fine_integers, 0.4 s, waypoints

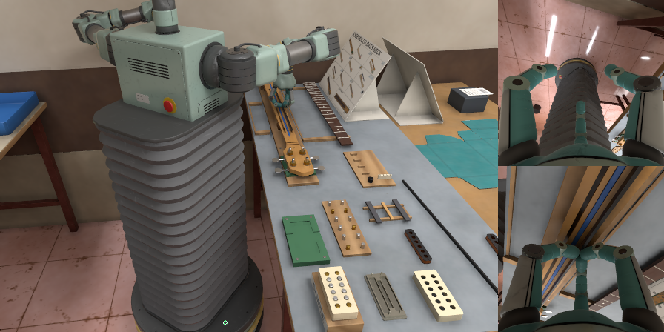R 548 -94 48, -4 1 -100, 61 -79 -3, 2, tips 0 -12 133, 6 4 133, -6 5 132. L 380 373 188, 0 -1 -100, 98 -18 0, 80, tips 0 48 147, 42 -24 146, -41 -24 146. Base. Camera -761 -766 709, 70 46 -55, 53 -85 -2
54768,-9415,4820,-29534,-10008,519,176,0,-1188,13265,564,442,13259,-611,453,13214,37971,37258,18790,24046,20082,-47,8024,0,4820,14693,4161,-2425,14634,-4132,-2443,14621,0,0,0

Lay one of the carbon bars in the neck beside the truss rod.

55001,-9469,4611,-30251,-10240,140,0,0,-440,12826,-254,-139,12496,116,-96,12568,37981,37247,18789,24043,20081,-60,8018,0,4813,14696,4179,-2426,14630,-4172,-2448,14610,4,6,2
